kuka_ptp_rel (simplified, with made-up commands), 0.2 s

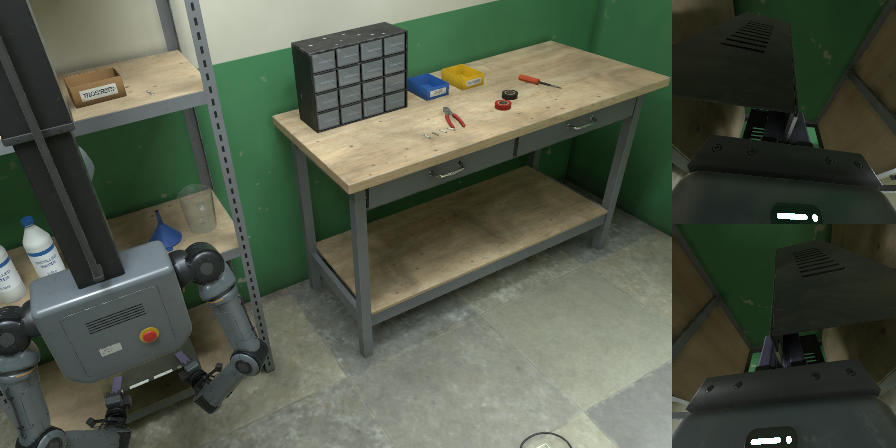R joints -19 12 -47 66 48 41 -63, 321 -110 275, 97 23 5, 5 0 -100, 7. L joints -18 12 -49 65 52 42 -61, 317 112 276, 97 -22 6, -6 0 100, 7. Torso joints 13. Base. Camera -1199 -103 1781, 75 -34 -57, -45 -89 -7

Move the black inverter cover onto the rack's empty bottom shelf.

R: PTP_REL {A1 6.41, A2 -3.92, A3 2.69, A4 -9.18, A5 -2.99, A6 1.62, A7 1.63}
R: GRIP(0.4)
L: PTP_REL {A1 6.49, A2 -3.99, A3 2.55, A4 -9.57, A5 -2.51, A6 1.68, A7 2.20}
L: GRIP(0.0)
